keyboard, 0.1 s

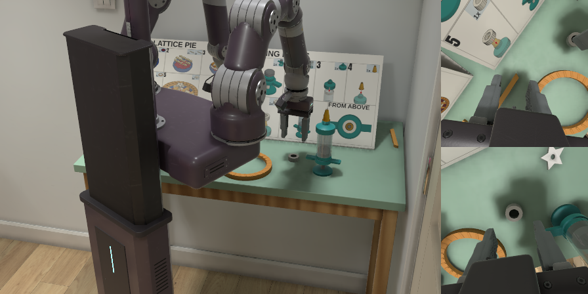R 208 790 1559, 0 100 0, 91 0 -42, 54. L 67 731 1649, 34 91 21, 21 14 -97, 37. Base. Camera 1679, -1 47 88, 100 2 0

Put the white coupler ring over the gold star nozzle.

R> a1 f10
